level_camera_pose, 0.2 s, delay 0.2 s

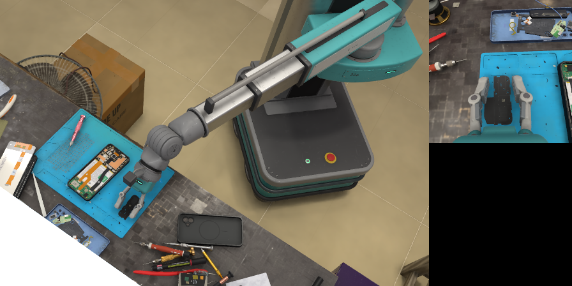R -40 1204 484, -42 63 -66, -84 0 54, 32. Camera 1227, 13 86 49, 99 -15 0
R490801371458563434416500554032

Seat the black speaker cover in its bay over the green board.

R489803371460567437416500554032
